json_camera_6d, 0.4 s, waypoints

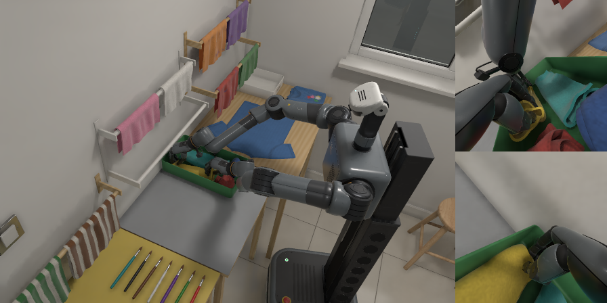R -245 54 1840, -18 70 69, -98 -20 -6, 1, tips 21 42 122, 25 61 125, 6 58 125, -13 53 121. L -67 96 1779, -39 51 77, 75 66 -6, 0, tips 14 -43 121, 25 -58 124, 6 -60 125, -13 -55 121. Base. Camera 1346, 7 -73 -68
{"right": {"position": [-0.245, 0.054, 1.840], "rotation": [-0.101, 0.683, -0.724, -0.978, -0.203, -0.055], "gripper": 0.001, "thumb": [0.021, 0.042, 0.122], "index": [0.025, 0.061, 0.125], "middle": [0.006, 0.058, 0.125], "ring": [-0.013, 0.053, 0.121]}, "left": {"position": [-0.067, 0.096, 1.779], "rotation": [0.538, -0.553, 0.635, 0.749, 0.659, -0.061], "gripper": 0.000, "thumb": [0.014, -0.043, 0.121], "index": [0.025, -0.058, 0.124], "middle": [0.006, -0.060, 0.125], "ring": [-0.013, -0.055, 0.121]}, "base": [0.000, 0.000, 0.000]}

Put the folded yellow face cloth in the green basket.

{"right": {"position": [-0.245, 0.048, 1.834], "rotation": [-0.093, 0.682, -0.725, -0.971, -0.225, -0.086], "gripper": 0.022, "thumb": [0.015, 0.022, 0.124], "index": [0.026, 0.067, 0.124], "middle": [0.006, 0.067, 0.124], "ring": [-0.015, 0.067, 0.121]}, "left": {"position": [-0.058, 0.089, 1.765], "rotation": [0.544, -0.550, 0.633, 0.743, 0.667, -0.059], "gripper": 0.023, "thumb": [0.017, -0.023, 0.124], "index": [0.026, -0.068, 0.124], "middle": [0.006, -0.068, 0.125], "ring": [-0.015, -0.067, 0.121]}, "base": [0.000, 0.000, 0.000]}
